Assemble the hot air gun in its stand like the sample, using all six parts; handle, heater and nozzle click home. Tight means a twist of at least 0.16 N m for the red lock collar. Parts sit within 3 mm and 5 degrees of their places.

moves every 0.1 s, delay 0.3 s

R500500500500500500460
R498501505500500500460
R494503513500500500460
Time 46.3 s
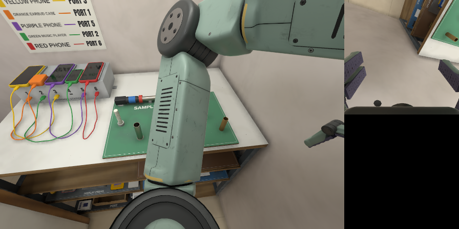C549 R564558264513596525457482589120e508529319

R489506524500500500460
R484509535500500500460e469523516
R482511542500502501463e458524514
R481511543501505502500e453521509
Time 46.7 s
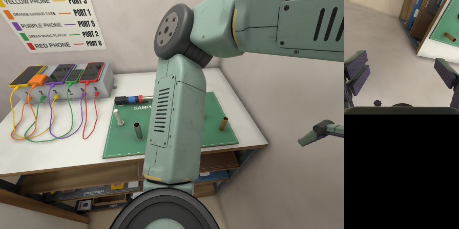C549 R562559268513596525457482589105e506531320

R481510541503512505500e454516503
R482509539504522509500e459512499
R483509539505529512500e462510496
R483509539505531513500e464510495
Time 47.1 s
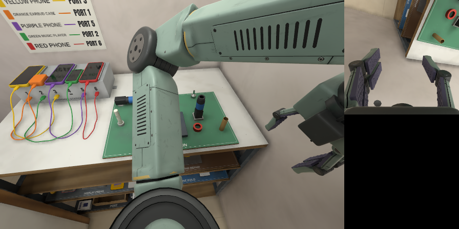C549 R555564285512596525462481591069e490541326

R482509537504531513500e468509494
R483509537504531513500e470509494
R483510539503532513500e471508492
R483510538503531513500e471502487
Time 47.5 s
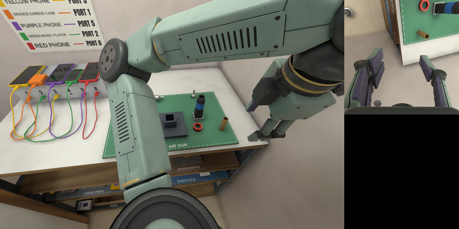C549 R547567302507596527506473596064e473546325

R483509537503531513500e470495483
R483508537502531513500e472490480
R484510538501531513500e475486478
R484512537501530513500e480488481
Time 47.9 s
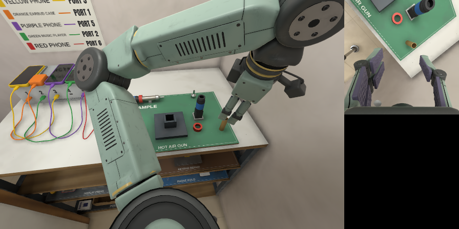C549 R540572319502596529554475581064e460549322

R484514536501531513500e487500491
R486517534501530513500e490503494
R490519528501523510500e492500494
R494517518501513506500e495501497
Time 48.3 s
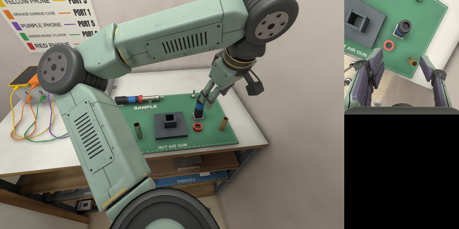C549 R533577335496595530587488547064e450545314

R497512508500506503500
R500506503
hold
hold
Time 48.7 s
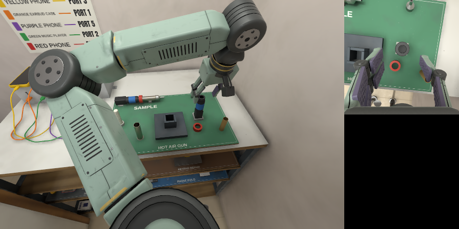C549 R529584345493594532598500521064e446547312

R500501500501500500484
R499510503
R499521507
R499531510
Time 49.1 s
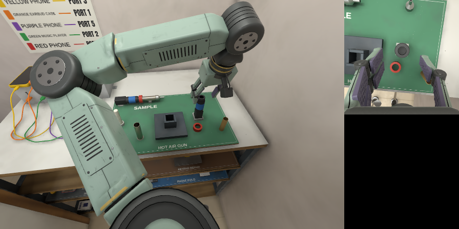C549 R529585345493594532598500520064e446547312

R498534511500500499500
R498529510
R498520507
R500510504
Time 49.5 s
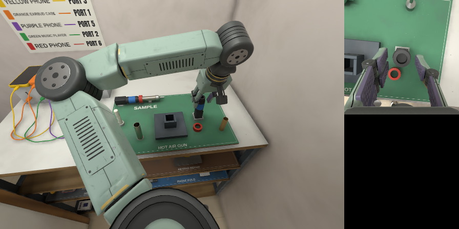C549 R529595349493594532598500520048e445551313

R500503501
hold
R500500500500500500460
R500500500500500500460
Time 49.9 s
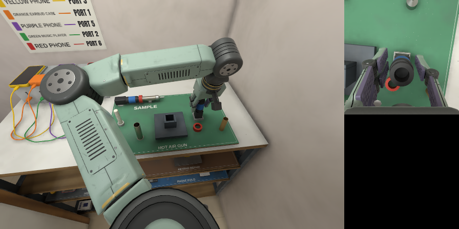C549 R528603351494594532598500520048e444556314

R500500500500500500460
R500500500500500500460
hold
hold
